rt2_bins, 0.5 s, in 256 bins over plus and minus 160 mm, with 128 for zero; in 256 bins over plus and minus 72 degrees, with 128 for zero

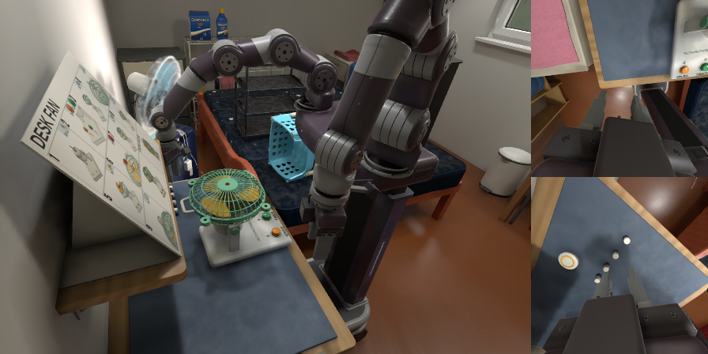R 555 -260 120, -2 0 -100, -70 -72 1, 31. L 320 310 284, -1 0 -100, -31 -95 0, 45. Base. Camera 605 650 754, -34 -74 -58, -93 37 6

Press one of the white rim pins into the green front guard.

0 136 124 96 128 128 128 172 128 128 128 128 128 128 134 128 128 128
